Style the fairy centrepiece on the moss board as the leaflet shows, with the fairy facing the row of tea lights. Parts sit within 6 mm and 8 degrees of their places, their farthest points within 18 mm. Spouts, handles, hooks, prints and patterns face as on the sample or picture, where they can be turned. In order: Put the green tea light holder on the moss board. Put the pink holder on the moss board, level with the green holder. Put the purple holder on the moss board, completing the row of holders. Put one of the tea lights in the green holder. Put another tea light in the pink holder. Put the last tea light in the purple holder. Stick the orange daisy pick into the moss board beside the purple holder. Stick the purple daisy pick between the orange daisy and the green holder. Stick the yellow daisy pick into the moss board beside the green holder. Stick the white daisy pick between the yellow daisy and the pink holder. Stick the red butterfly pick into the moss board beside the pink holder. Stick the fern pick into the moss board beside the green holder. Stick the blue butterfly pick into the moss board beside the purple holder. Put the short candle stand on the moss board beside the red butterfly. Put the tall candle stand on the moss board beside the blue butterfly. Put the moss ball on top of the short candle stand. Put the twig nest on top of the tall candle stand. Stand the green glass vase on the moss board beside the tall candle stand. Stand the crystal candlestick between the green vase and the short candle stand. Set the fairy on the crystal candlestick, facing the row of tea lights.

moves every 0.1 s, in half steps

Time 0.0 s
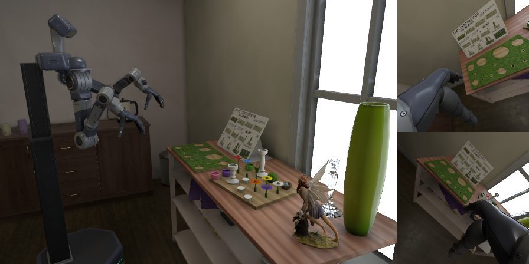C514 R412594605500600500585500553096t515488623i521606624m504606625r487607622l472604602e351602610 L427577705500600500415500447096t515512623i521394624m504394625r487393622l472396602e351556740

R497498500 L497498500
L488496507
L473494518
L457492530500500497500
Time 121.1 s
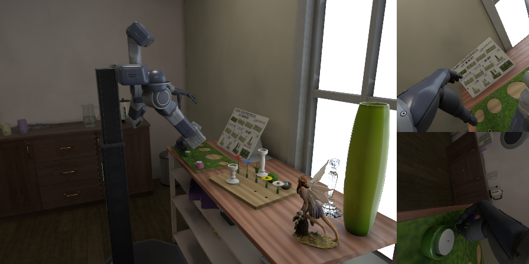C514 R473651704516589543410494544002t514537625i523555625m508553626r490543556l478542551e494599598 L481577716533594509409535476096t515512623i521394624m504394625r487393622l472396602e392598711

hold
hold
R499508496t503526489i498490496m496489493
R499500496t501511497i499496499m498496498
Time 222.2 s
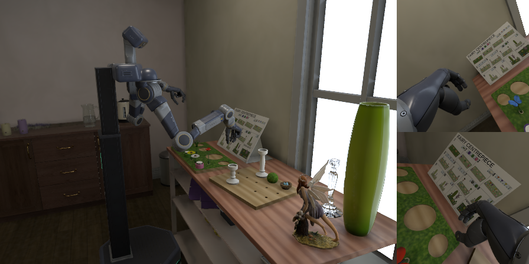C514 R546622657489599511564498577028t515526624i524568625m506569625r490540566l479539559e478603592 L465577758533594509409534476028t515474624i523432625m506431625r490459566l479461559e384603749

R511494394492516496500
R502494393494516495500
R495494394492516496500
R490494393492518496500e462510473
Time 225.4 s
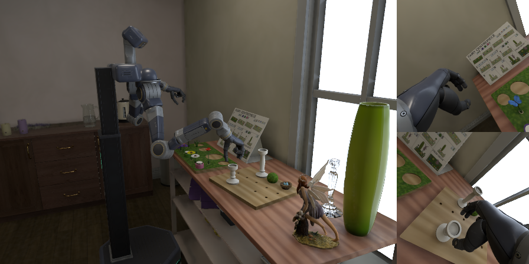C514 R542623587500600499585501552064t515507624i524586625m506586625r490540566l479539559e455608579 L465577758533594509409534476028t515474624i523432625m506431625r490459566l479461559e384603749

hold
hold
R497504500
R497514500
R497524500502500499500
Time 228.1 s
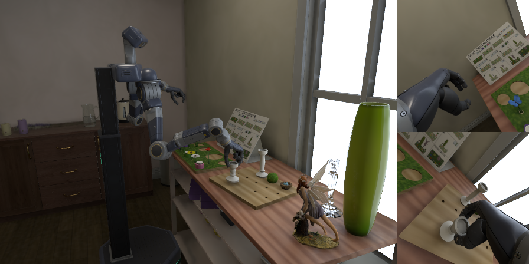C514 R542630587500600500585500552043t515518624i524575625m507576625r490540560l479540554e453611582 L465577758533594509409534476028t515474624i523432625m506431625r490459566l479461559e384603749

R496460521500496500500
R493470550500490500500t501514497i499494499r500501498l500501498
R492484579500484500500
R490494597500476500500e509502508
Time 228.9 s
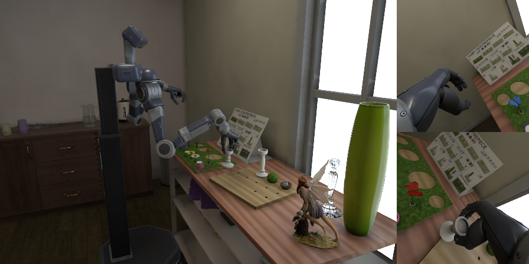C514 R539625624500600500563500578043t515518624i524575625m507576626r490541557l478542552e459610584 L465577758533594509409534476028t515474624i523432625m506431625r490459566l479461559e384603749

R489500606500470500500
R489500606500468500500
R490502597502472499500
R490504583502478499500m499492498r500501499l500500499
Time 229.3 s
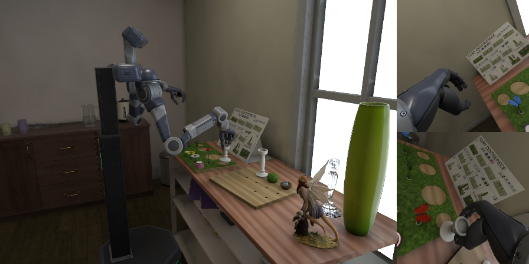C514 R537626646500600499545500590043t515518624i524575625m507576626r490542556l478542551e467608587 L465577758533594509409534476028t515474624i523432625m506431625r490459566l479461559e384603749

R491508564502484499500
R494512545
R496514525500498500500
R497512510
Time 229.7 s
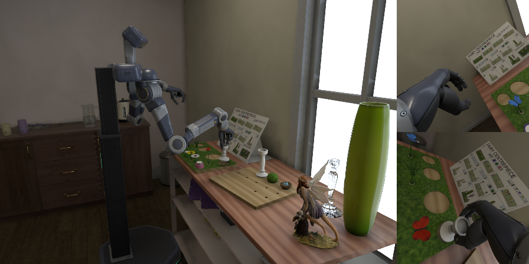C514 R536628655500600499539501592043t515518624i524575625m506576625r490543556l478542551e470607590 L465577758533594509409534476028t515474624i523432625m506431625r490459566l479461559e384603749

R498508501
hold
hold
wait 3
R497500500502498499500
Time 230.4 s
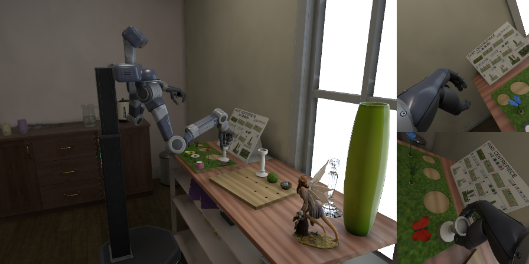C514 R536629655500600500540500592043t515518624i524575625m506576625r490543556l478542551e470607590 L465577758533594509409534476028t515474624i523432625m506431625r490459566l479461559e384603749

R497506500
R496510498503500498500
R496510498
R499508498
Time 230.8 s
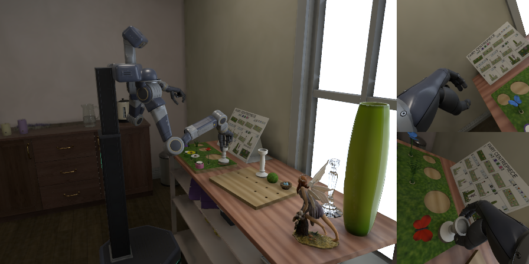C514 R536631656502600501539498592043t515518624i524575625m506576625r490543556l478542551e467608591 L465577758533594509409534476028t515474624i523432625m506431625r490459566l479461559e384603749

R499510498
R499510498
R499510498
R499508498
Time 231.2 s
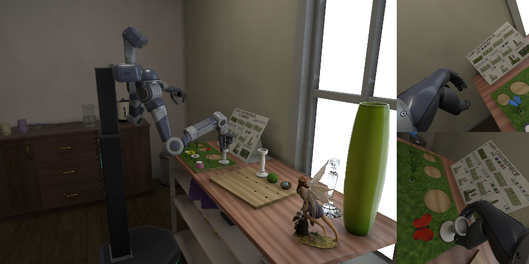C514 R536634655502600501539498592043t515518624i524575625m506576625r490543556l478542551e466609591 L465577758533594509409534476028t515474624i523432625m506431625r490459566l479461559e384603749

R497506500
R497504500
R499500498
hold
hold
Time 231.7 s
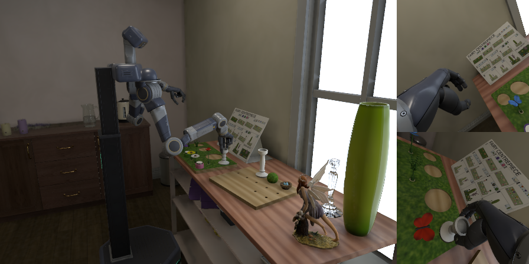C514 R536635655502600501539498592043t515518624i524575625m506576625r490543556l478542551e466609591 L465577758533594509409534476028t515474624i523432625m506431625r490459566l479461559e384603749

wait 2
Rt501512498i499495499m501493498
Rt500505499i500498499m500497499
Rt500499500i500501500m500501500
Rt500498500i500502500m499502500
Rt500497500i500503500m500503500
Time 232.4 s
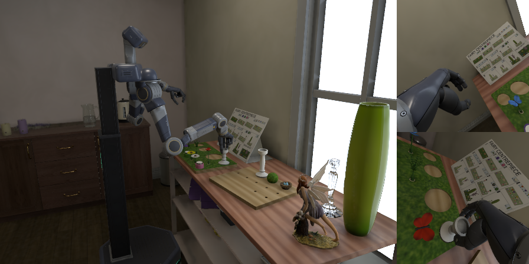C514 R536635655502600501539498592047t515516624i524577625m506579625r490543556l478542551e466609591 L465577758533594509409534476028t515474624i523432625m506431625r490459566l479461559e384603749

Rt500496500i500504500m500504500
Rt500491500i500509500m500508500r500500503l500499503
Rm500507500r500499503
Rr500498507l501498506
Rt500498500r500499504l501499503
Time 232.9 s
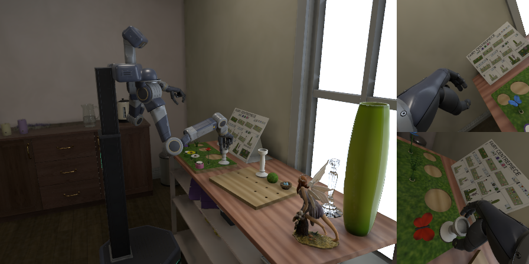C514 R536635655502600501539498592063t515508624i524586625m506586625r490541559l478540554e466609591 L465577758533594509409534476028t515474624i523432625m506431625r490459566l479461559e384603749

hold
R499490498r500500502l500500502
R499476498l500500503e513492490
R502460496r500500502l500500502e522486486
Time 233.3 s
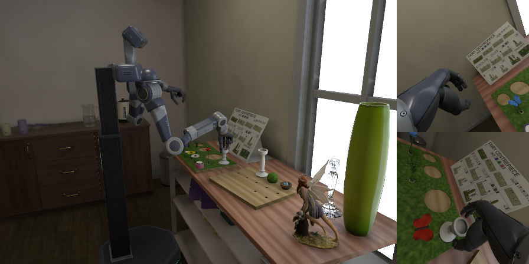C514 R536632655502600501539498592064t515507624i524586625m506587625r490541563l478540557e467609590 L465577758533594509409534476028t515474624i523432625m506431625r490459566l479461559e384603749

R509448488500502500500r500500502l500500502
R529450468500506500500r500500502
R551460444500510500500l501500501
R564466429500514500500r500499501
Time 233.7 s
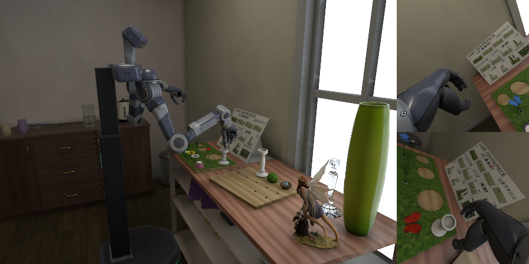C514 R542622649502600501543498590065t515507624i524586625m506587625r490541565l478539559e474604587 L465577758533594509409534476028t515474624i523432625m506431625r490459566l479461559e384603749

R568470427500516500500
R568472427498516501500
R568472427498516501500
R569472428500518500500e536460478
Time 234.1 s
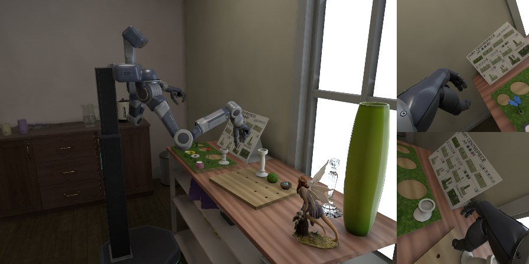C514 R558616633501600500554499584065t515507624i524586625m506587625r490540566l479540559e481597583 L465577758533594509409534476028t515474624i523432625m506431625r490459566l479461559e384603749

R569474428500518500500e534458479
R568472427500518500500e535456484
R566472431499516498500
R560476437499514498500
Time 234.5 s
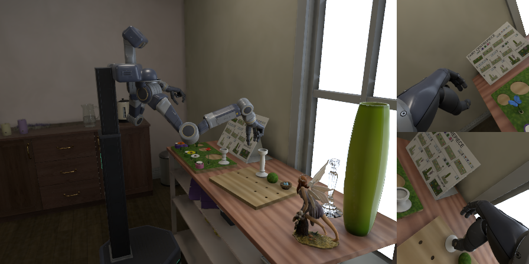C514 R573610617500600500564499577065t515507624i524586625m506587625r490540566l479540559e489587579 L465577758533594509409534476028t515474624i523432625m506431625r490459566l479461559e384603749

R550482447499512498500
R537492460
R526504471500502500500
R514508482500502500500
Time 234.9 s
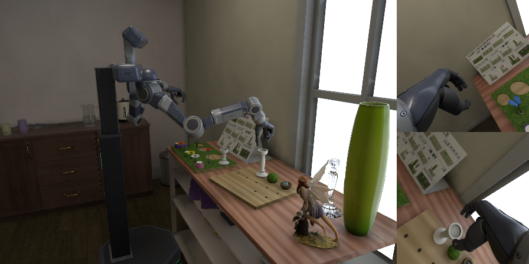C514 R583609608500600500568500573065t515507624i524586625m506587625r490540566l479540559e494580579 L465577758533594509409534476028t515474624i523432625m506431625r490459566l479461559e384603749

R505508494
hold
R496502501
hold
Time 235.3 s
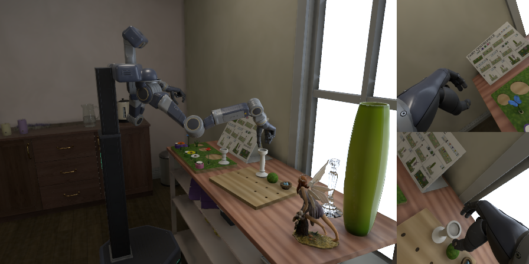C514 R584610607501600500569499572065t515507624i524586625m506587625r490540566l479540559e494580579 L465577758533594509409534476028t515474624i523432625m506431625r490459566l479461559e384603749

hold
hold
R497508500
R496518498498500501500
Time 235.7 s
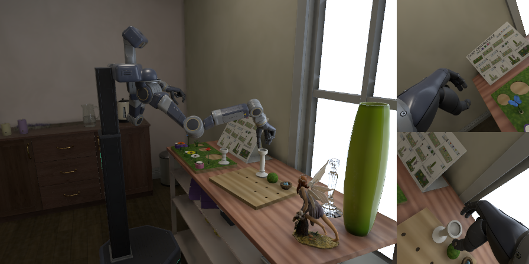C514 R584612607500600500569500572065t515507624i524586625m506587625r490540566l479540559e494581579 L465577758533594509409534476028t515474624i523432625m506431625r490459566l479461559e384603749

R496524498
R496526498
R496528501
R496526501
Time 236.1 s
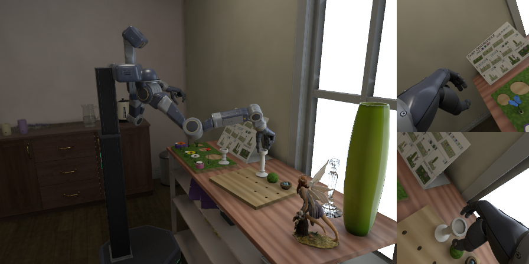C514 R583618606500600500569500572065t515507624i524586625m506587625r490540566l479540559e493583580 L465577758533594509409534476028t515474624i523432625m506431625r490459566l479461559e384603749

R497520500
R499512498
hold
R497500502
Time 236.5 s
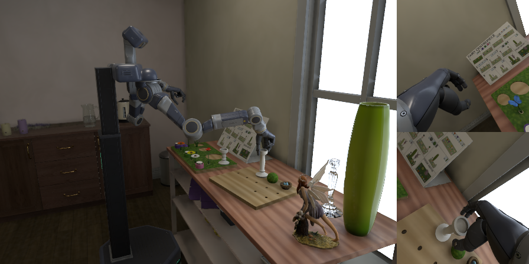C514 R583621606500600500569500572065t515507624i524586625m506587625r490540566l479540559e492584580 L465577758533594509409534476028t515474624i523432625m506431625r490459566l479461559e384603749

hold
hold
Rt500505500i500495500m501496500
Rt500513500i500488500m501488500
Rt500513500i500488500m500488500
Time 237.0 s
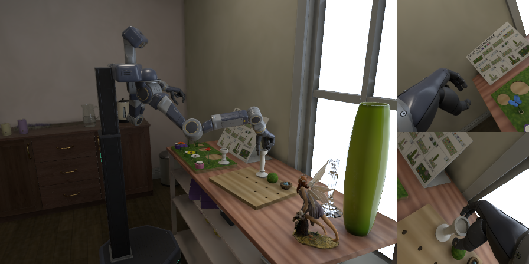C514 R583621606500600500569500572056t515511624i524581625m507583625r490540566l479540559e492584580 L465577758533594509409534476028t515474624i523432625m506431625r490459566l479461559e384603749

Rt500512500i500489500m500488500
Rt501502500i499499500m500499499
Rt501507499i499498500m500498499r500501498l500500498
Rt501514498i499496499m500496498r500500497
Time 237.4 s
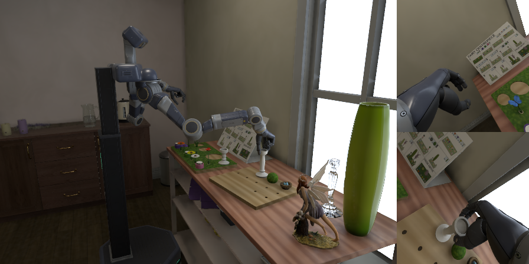C514 R583621606500600499569500572045t515517624i524576626m506577625r490540565l479540559e492584580 L465577758533594509409534476028t515474624i523432625m506431625r490459566l479461559e384603749

Rl500500497
R497496500t500514497i499491498m500491498r500500497
R497488500t500514498r500500497l501501498
R497476500l501501498
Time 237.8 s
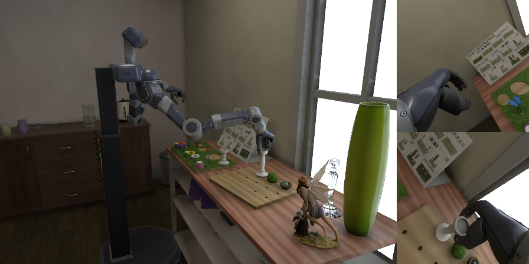C514 R583620606500600499569500572043t515518624i524575625m507576625r490540562l479540556e492584580 L465577758533594509409534476028t515474624i523432625m506431625r490459566l479461559e384603749

R497464500r500500497l501501498
R498452501e510478490
R495436506t501516497i500493499m500493498r500501497l500500498
R490422513
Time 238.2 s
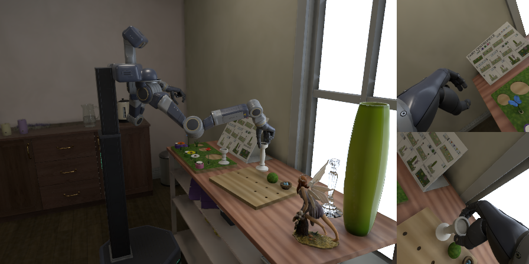C514 R583610607500600499569500572043t515517624i524574625m507576625r491540559l479541554e494580578 L465577758533594509409534476028t515474624i523432625m506431625r490459566l479461559e384603749

R480416527500498500500l499500498
R471416544500494500500t501515497r499501498
R461430564500488500500
R452450579500484500500r499501499l500501499
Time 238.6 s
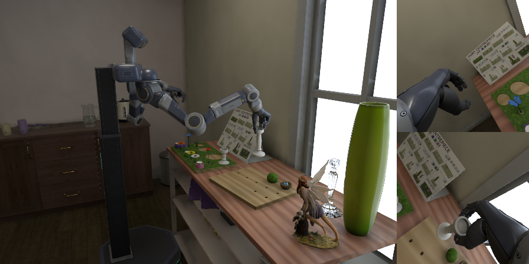C514 R577593616500600499565500576042t515518624i524574625m507576625r490542557l478541552e496577579 L465577758533594509409534476028t515474624i523432625m506431625r490459566l479461559e384603749

R446472588501482502500e505506516
R444488589501478502500e503510518
R444498592500476500500e504514525
R444506592500476500500e503516528
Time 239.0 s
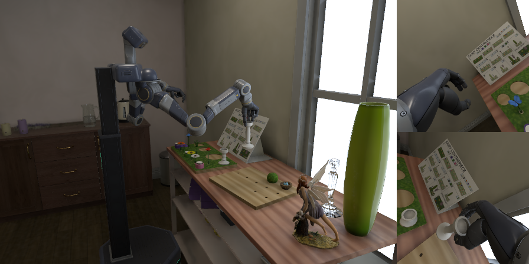C514 R565589636500600499553500585042t515518624i524574625m507576625r490542556l478542551e497579583 L465577758533594509409534476028t515474624i523432625m506431625r490459566l479461559e384603749

R446508591501478502500
R444508589501478502500
R444508589500476500500
R444510589500476500500
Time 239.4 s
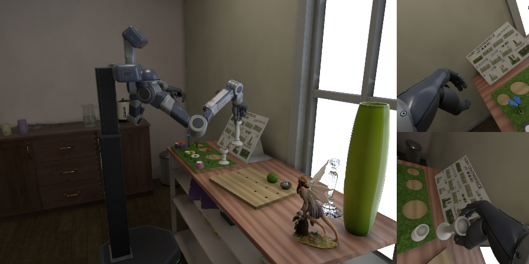C514 R554592656500600499537501593042t515518624i524574625m507576625r490542556l478542551e498583590 L465577758533594509409534476028t515474624i523432625m506431625r490459566l479461559e384603750

R443510590500476500500
R446508591502478499500e509500538
R446508591503478500500
R444508589501476502500
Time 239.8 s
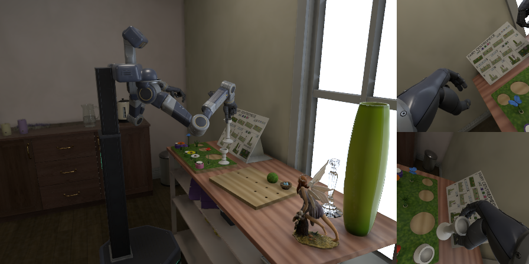C514 R542594677500600500520500598042t515518624i524574625m507576625r490542556l478542551e500583599 L465577758533594509409534476028t515474624i523432625m506431625r490459566l479461559e384603749

R444508589500476500500
R444508589502478499500
R444508589502478499500
R446508588500476500500e508484557
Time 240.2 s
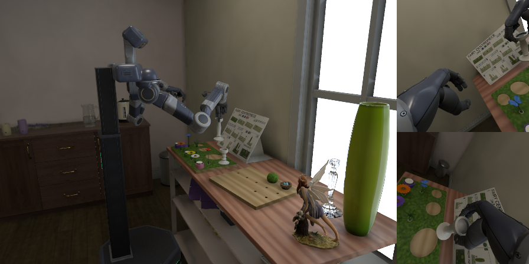C514 R529596697500600499502500600042t515518624i524574625m507576625r490542556l478542551e501582612 L465577758533594509409534476028t515474624i523432625m506431625r490459566l479461559e384603749

R446508588500476500500e507480560
R444510589501478502500e501484564
R444510589503478500500e496484568
R445510586502478499500
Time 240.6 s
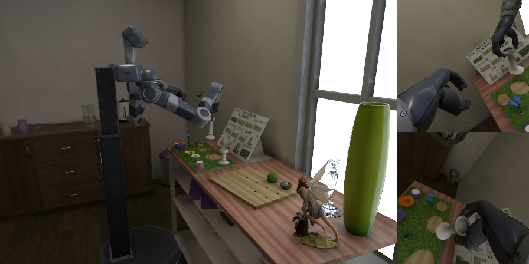C514 R517599717500600499484501599042t515518624i524574625m507576625r490542556l478542551e501578626 L465577758533594509409534476028t515474624i523432625m506431625r490459566l479461559e384603749

R445510586502476499500
R445516586502478499500
R446524585502482499500
R450532580500486500500
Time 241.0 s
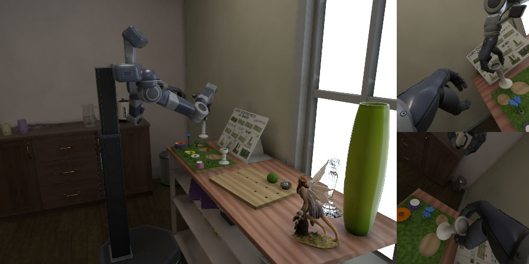C514 R506603737500600499468501595042t515518624i524574625m507576625r490542556l478542551e497574643 L465577758533594509409534476028t515474624i523432625m506431625r490459566l479461559e384603749

R459538566502490499500
R469544548503494500500
R482542526
R490534510
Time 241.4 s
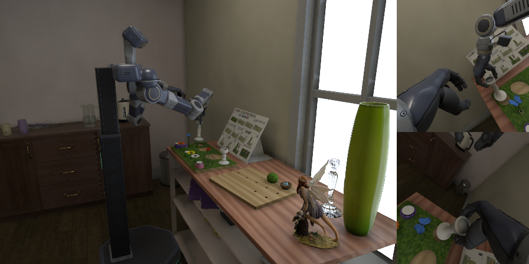C514 R499612749500600499463501593042t515518624i524574625m507576625r490542556l478542551e491573653 L465577758533594508409534476028t515474624i523432625m506431625r490459566l479461559e384603749

R497522502
R497510500
R499502498
R498500497
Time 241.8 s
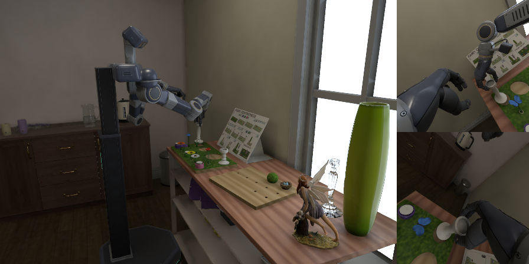C514 R498616750500600500463500593042t515518624i524574625m507576625r490542556l478542551e490574653 L465577758533594509409534476028t515474624i523432625m506431625r490459566l479461559e384603749

hold
hold
hold
hold
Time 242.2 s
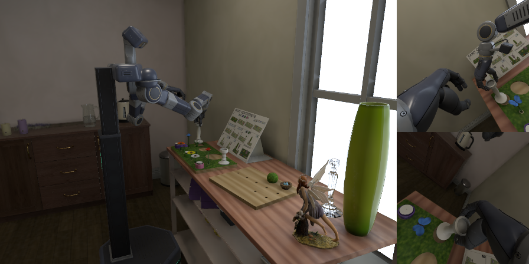C514 R498616750500600500463500593042t515518624i524574625m507576625r490542556l478542551e490575653 L465577758533594509409534476028t515474624i523432625m506431625r490459566l479461559e384603749

hold
R499496496
hold
R499498496
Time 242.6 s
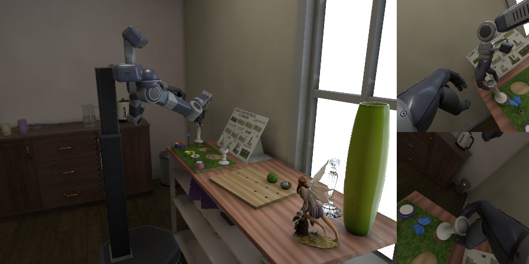C514 R498616750500600500463500593042t515518624i524574625m507576625r490542556l478542551e490575653 L465577758533594509409534476028t515474624i523432625m506431625r490459566l479461559e384603749

hold
hold
hold
R496502495498500497500
R496506495494500495500
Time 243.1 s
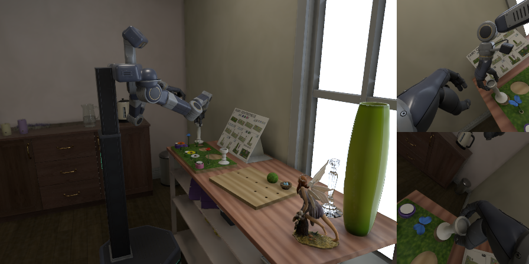C514 R498617749502600498463502593042t515518624i524574625m507576625r490542556l478542551e490575653 L465577758533594509409534476028t515474624i523432625m506431625r490459566l479461559e384603749

R495508496494500495500
R498508497
R498510497499500498500
R498510497e501496502
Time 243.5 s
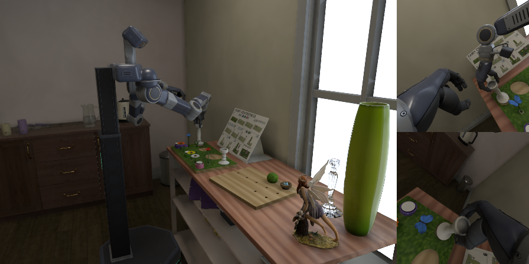C514 R498619749504600496463505593042t515518624i524574625m507576625r490542556l478542551e489574654 L465577758533594509409534476028t515474624i523432625m506431625r490459566l479461559e384603749

R498510497
R500508497
R499508498
R498506497
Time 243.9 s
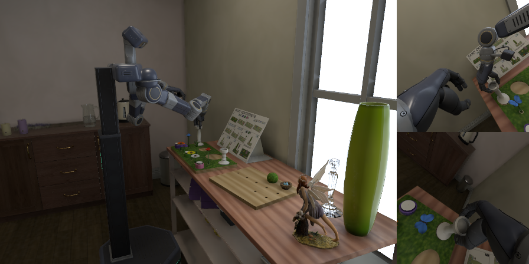C514 R498622749504600496463505593042t515518624i524574625m507576625r490542556l478542551e489574654 L465577758533594509409534476028t515474624i523432625m506431625r490459566l479461559e384603749

hold
hold
hold
hold
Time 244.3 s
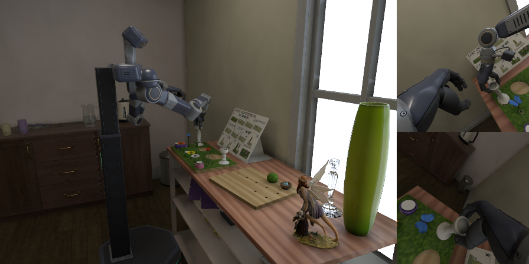C514 R498622749504600496463505593042t515518624i524574625m507576625r490542556l478542551e489575654 L465577758533594509409534476028t515474624i523432625m506431625r490459566l479461559e384603749

hold
Rt501508499i499496500m500496500
Rt500501500i500499500m500499500
Rt500499500i500501500m500501500
Rt500497500i500503500m500503500
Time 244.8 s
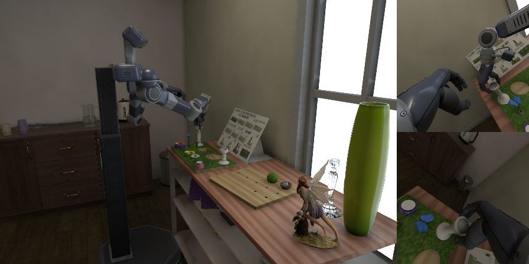C514 R498622749504600496463505593044t515517624i525575625m507577625r490542556l478542551e489575654 L465577758533594509409534476028t515474624i523432625m506431625r490459566l479461559e384603749

Rt500497500i500504500m500504500
Rt500493500i500508500m500507500r500499502l500499501
Rt500490500i500511500m500509500r500500504l501498503
Rm500508500r500499503l501498506
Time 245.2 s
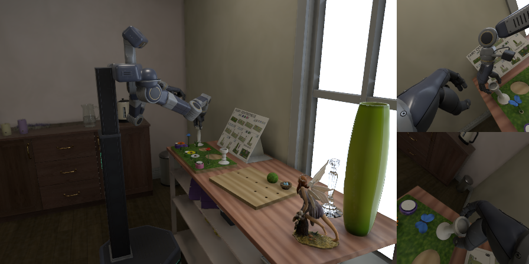C514 R498622749504600496463505593058t515510624i525583625m507584625r490541558l478541552e489575654 L465577758533594509409534476028t515474624i523432625m506431625r490459566l479461559e384603749

Ri499505500r500499506l500500504
Rl500500502
Rr500499504l500500502
hold
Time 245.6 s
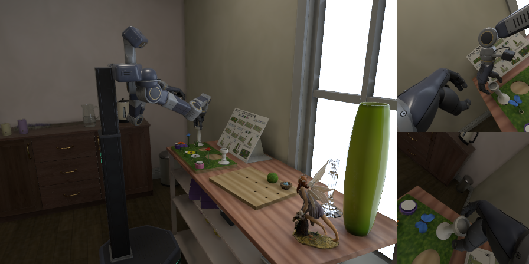C514 R498622749504600496463505593068t515505624i524588625m507588625r490540564l478540557e489575654 L465577758533594509409534476028t515474624i523432625m506431625r490459566l479461559e384603749

R499492498r500500502
R499480498l501500501
R501466492l501500501
R508454484r500500501
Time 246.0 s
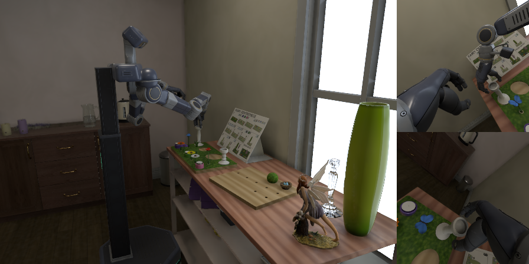C514 R498618749504600496463505593068t515505624i524588625m507588625r490540565l478540558e490574653 L465577758533594509409534476028t515474624i523432625m506431625r490459566l479461559e384603749

R516460465500502500500
R534482435500508500500l500499501
R548502411500514500500
R554508405500520500500e525536414
